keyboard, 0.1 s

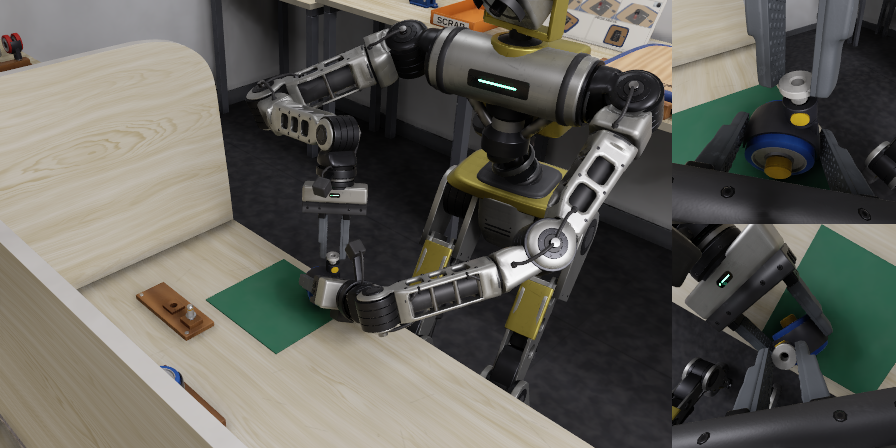R 6 729 1063, -3 95 -30, -100 -1 6, 24. L -9 794 1056, -41 38 83, 90 34 28, 68. Camera 835, 1 53 85, 100 -2 0

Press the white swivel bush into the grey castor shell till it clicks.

R> f3 x13 L> x12
